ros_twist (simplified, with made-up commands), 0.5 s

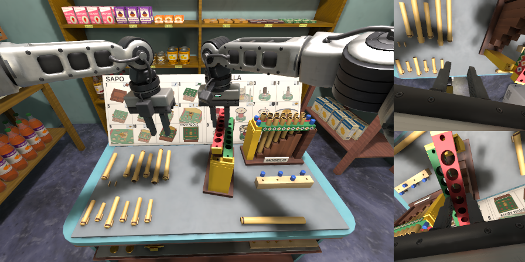R 554 -75 238, -3 -13 -99, 22 97 -13, 26. L 500 104 250, -2 -12 -99, -17 -98 12, 32. Base. Head 0 39. Camera 126 0 552, 78 0 -63, 0 -100 0

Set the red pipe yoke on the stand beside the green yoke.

right_twist: {linear: {x: 0.006, y: 0.000, z: -0.027}, angular: {x: 0.01, y: 0.01, z: 0.03}}
right_gripper: {position: 0.019}
left_twist: {linear: {x: 0.000, y: 0.000, z: 0.000}, angular: {x: 0.00, y: 0.00, z: 0.00}}
left_gripper: {position: 0.032}
cmd_vel: {linear: {x: 0.000, y: 0.000}, angular: {z: 0.000}}
head: {pan: 0.00, tilt: 0.00}
